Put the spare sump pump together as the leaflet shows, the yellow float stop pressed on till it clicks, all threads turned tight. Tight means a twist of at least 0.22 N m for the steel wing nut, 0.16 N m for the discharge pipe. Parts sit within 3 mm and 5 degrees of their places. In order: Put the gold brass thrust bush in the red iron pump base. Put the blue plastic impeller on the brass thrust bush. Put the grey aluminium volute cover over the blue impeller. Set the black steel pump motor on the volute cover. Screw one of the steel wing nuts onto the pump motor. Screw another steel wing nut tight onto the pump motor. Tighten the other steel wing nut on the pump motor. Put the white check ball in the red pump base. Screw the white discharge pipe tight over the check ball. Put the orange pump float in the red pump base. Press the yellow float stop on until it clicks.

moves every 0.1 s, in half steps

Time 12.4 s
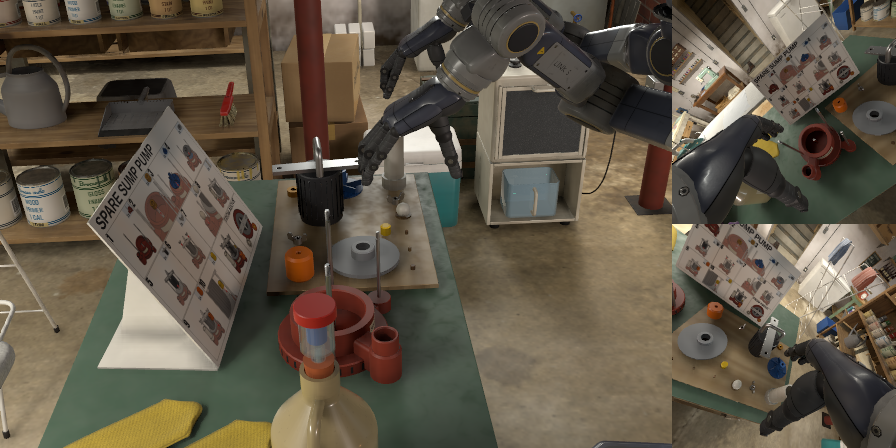C530 R535628590500600500401500512096t515488623i521606624m504606625r487607622l472604602e612623624 L521615486500600500599500488096t515512623i521394624m504394625r487393622l472396602e595606520

R501498498 L501498498
R501494498 L501496498
R503486497e500488500 L503488497e500488500
R503474497e500476500 L503474497e500476500
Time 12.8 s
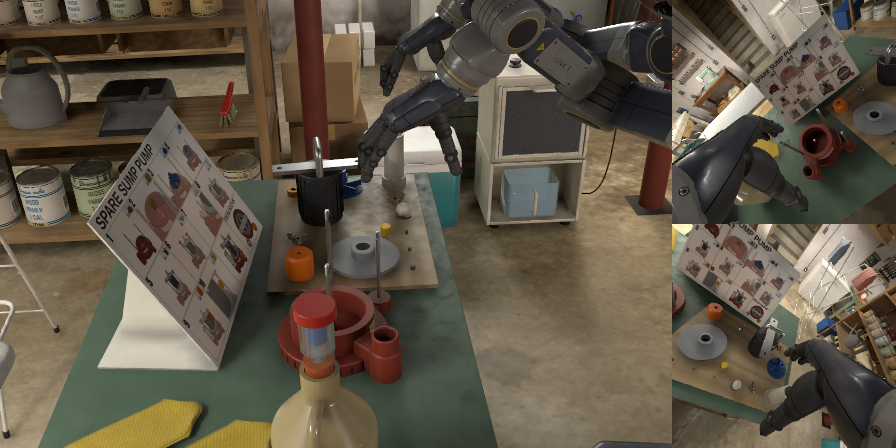C530 R534626590500600500401500512096t515488623i521606624m504606625r487607622l472604602e612622624 L521613486500600500599500488096t515512623i521394624m504394625r487393622l472396602e594605520

R503462497e499466498 L503462497e498466499
R503454497e498458499 L503454497e498458499
R501446498e496450499 L501446498e498450499
R501446498e496450499 L501448498e498452499
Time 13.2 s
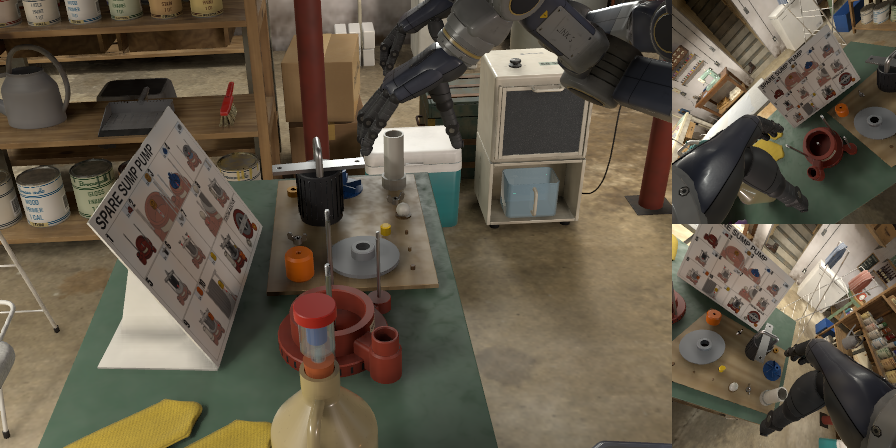C530 R535616590500600500401500512096t515488623i521606624m504606625r487607622l472604602e612612624 L521603486500600500599500488096t515512623i521394624m504394625r487393622l472396602e594596520

R501452498e498456501 L501454498e498456499
R501460498e500462500 L501462498e500462500
R501462498e500462500 L501462498e500462500
R501458498e498460499 L503458497e498460499
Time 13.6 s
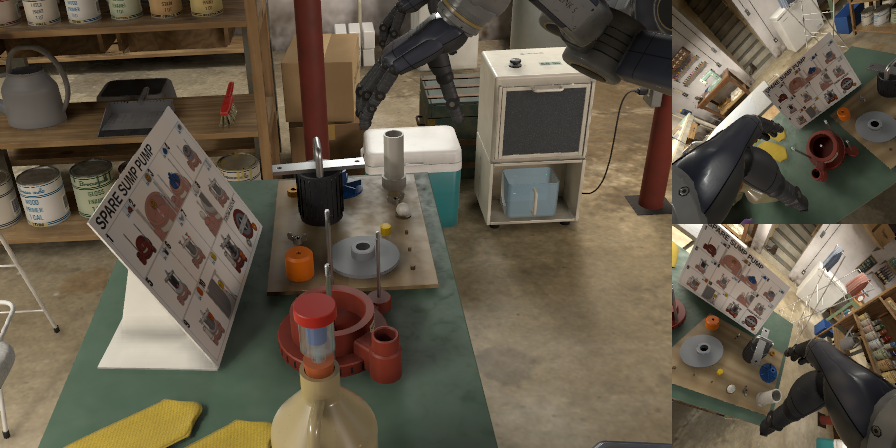C530 R534607590500600500401500512096t515488623i521606624m504606625r487607622l472604602e611603624 L521594486500600500599500488096t515512623i521394624m504394625r487393622l472396602e594587520

R503456497e498460499 L503456497e498460499
R503456497e500460500 L503458497e498460499
R501458498e500460500 L501460498e500460500
R501460498e500460500 L501462498e500460500
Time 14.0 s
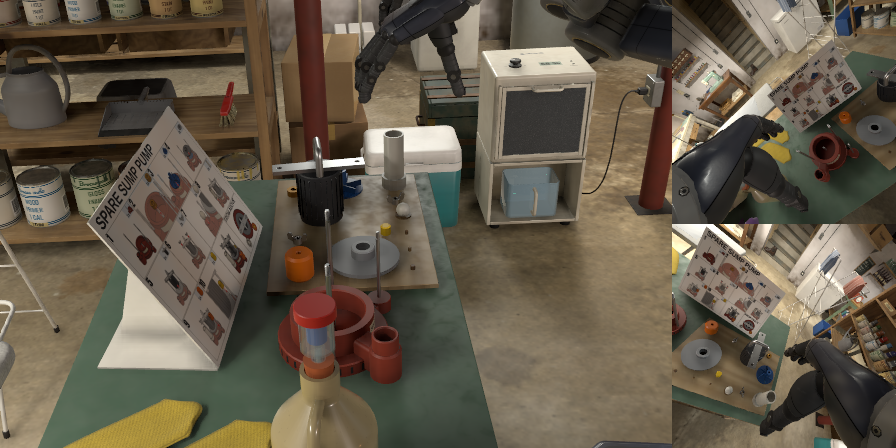C530 R534597590500600500401500512096t515488623i521606624m504606625r487607622l472604602e611594624 L521585486500600500599500488096t515512623i521394624m504394625r487393622l472396602e594578520

R501460498e500462500 L503460497e500462500
R503458497e498460499 L503458497e498460499
R503460497e499462498 L501460498e498462499
R503462497e500462500 L501462498e500462500
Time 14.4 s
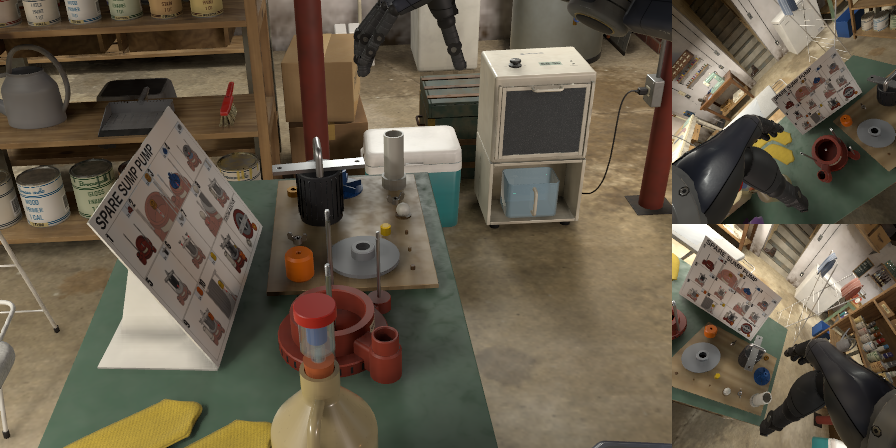C530 R535589590500600500401500512096t515488623i521606624m504606625r487607622l472604602e611585624 L521576486500600500599500488096t515512623i521394624m504394625r487393622l472396602e594569520

R501468498e502468499 L503470495e500468500
R501478498e502478499 L503480497e502478499
hold
hold
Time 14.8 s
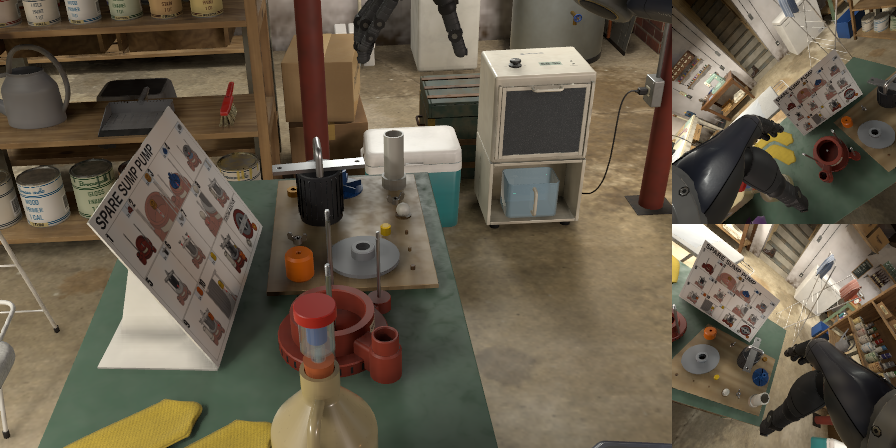C530 R535586590500600500401500512096t515488623i521606624m504606625r487607622l472604602e612580624 L521573486500600500599500488096t515512623i521394624m504394625r487393622l472396602e595564520

hold
hold
hold
hold
L502504491
